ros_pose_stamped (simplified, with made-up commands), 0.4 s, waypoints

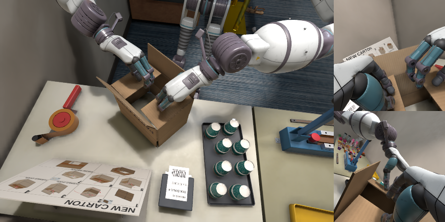R 676 -94 251, 18 41 -89, 36 82 45, 41, tips 23 32 152, 30 93 154, 6 94 154. L 723 10 247, -2 -38 -92, -90 40 -15, 5, tips 21 -48 151, 30 -74 155, 6 -73 154. Base. Camera 1032 104 784, -44 -12 -89, -33 95 3
right_pose: {position: {x: 0.6764, y: -0.0945, z: 0.2511}, orientation: {x: 0.199, y: 0.952, z: 0.228, w: 0.049}}
right_gripper: {position: 0.0405}
right_thumb: {thumb_x: 0.0226, thumb_y: 0.0325, thumb_z: 0.1518}
right_index: {index_x: 0.0301, index_y: 0.0932, index_z: 0.1543}
right_middle: {middle_x: 0.0059, middle_y: 0.0935, middle_z: 0.1541}
left_pose: {position: {x: 0.7227, y: 0.0102, z: 0.2471}, orientation: {x: 0.523, y: -0.830, z: 0.161, w: 0.113}}
left_gripper: {position: 0.0053}
left_thumb: {thumb_x: 0.0208, thumb_y: -0.0478, thumb_z: 0.1513}
left_index: {index_x: 0.0298, index_y: -0.0736, index_z: 0.1550}
left_middle: {middle_x: 0.0059, middle_y: -0.0734, middle_z: 0.1539}
base: {forward: 0.0000, left: 0.0000, turn_left: 0.000}

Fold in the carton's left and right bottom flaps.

right_pose: {position: {x: 0.6738, y: -0.0932, z: 0.2551}, orientation: {x: 0.199, y: 0.949, z: 0.238, w: 0.052}}
right_gripper: {position: 0.0607}
right_thumb: {thumb_x: 0.0216, thumb_y: 0.0116, thumb_z: 0.1543}
right_index: {index_x: 0.0302, index_y: 0.0931, index_z: 0.1543}
right_middle: {middle_x: 0.0058, middle_y: 0.0944, middle_z: 0.1541}
left_pose: {position: {x: 0.7252, y: 0.0090, z: 0.2511}, orientation: {x: 0.524, y: -0.828, z: 0.159, w: 0.121}}
left_gripper: {position: 0.0222}
left_thumb: {thumb_x: 0.0273, thumb_y: -0.0301, thumb_z: 0.1553}
left_index: {index_x: 0.0300, index_y: -0.0729, index_z: 0.1542}
left_middle: {middle_x: 0.0058, middle_y: -0.0725, middle_z: 0.1544}
base: {forward: -0.0005, left: -0.0001, turn_left: 0.000}
